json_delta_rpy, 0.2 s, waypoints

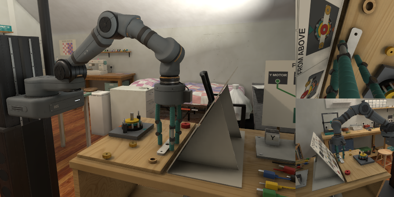R 665 -34 28, 0 0 -100, -50 -86 0, 52. Base. Camera 891 -716 330, -40 90 -20, 92 40 -2

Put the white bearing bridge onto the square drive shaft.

{"arm": {"position": {"x": 0.2, "y": 0.0, "z": 0.3}, "rotation": {"roll": 0.2, "pitch": -0.4, "yaw": 0.0}, "grip": 0.28}, "base": {"forward": -0.2, "left": 0.0, "turn_left": 0.0}}
